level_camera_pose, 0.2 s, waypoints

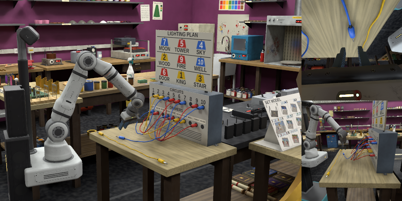R -165 659 2223, -42 82 38, -67 0 -74, 30. Base. Camera 1587, 0 22 98, 100 0 0
R459665806458582538433500426030 B500500500

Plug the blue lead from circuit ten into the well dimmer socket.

R459671806456582536436500423030
